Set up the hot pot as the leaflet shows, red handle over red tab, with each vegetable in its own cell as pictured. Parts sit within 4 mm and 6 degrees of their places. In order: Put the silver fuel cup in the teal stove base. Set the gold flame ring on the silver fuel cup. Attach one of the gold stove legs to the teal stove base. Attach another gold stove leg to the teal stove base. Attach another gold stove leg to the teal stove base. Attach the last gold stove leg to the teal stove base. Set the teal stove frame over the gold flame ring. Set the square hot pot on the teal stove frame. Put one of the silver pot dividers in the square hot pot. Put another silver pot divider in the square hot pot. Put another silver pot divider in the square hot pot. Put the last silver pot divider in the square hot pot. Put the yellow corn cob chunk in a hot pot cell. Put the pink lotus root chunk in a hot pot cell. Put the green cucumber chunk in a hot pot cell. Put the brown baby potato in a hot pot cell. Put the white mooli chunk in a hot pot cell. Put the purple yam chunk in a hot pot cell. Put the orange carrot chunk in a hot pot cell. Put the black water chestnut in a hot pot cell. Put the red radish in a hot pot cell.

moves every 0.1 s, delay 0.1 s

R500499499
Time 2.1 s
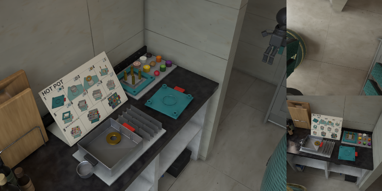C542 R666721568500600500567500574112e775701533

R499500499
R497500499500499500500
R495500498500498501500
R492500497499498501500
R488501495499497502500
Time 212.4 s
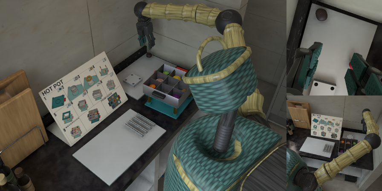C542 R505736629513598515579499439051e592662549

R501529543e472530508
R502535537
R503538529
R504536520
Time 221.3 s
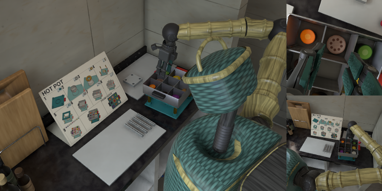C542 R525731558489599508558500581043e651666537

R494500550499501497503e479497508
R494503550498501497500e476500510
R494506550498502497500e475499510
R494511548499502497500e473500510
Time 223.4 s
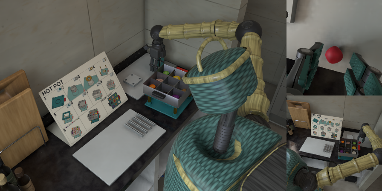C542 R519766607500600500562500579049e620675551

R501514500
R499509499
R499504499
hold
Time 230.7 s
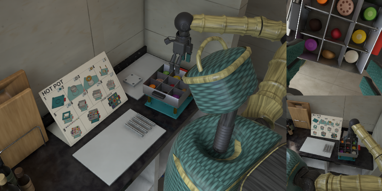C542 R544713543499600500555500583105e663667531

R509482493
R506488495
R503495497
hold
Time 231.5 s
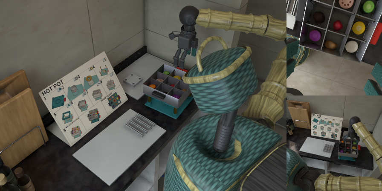C542 R548706540500600500555500583112e666667528

hold
hold
hold
hold
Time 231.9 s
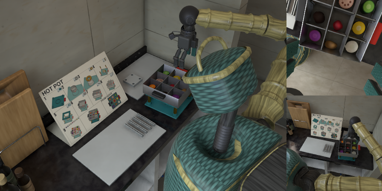C542 R548706540500600500555500583112e666667528

done
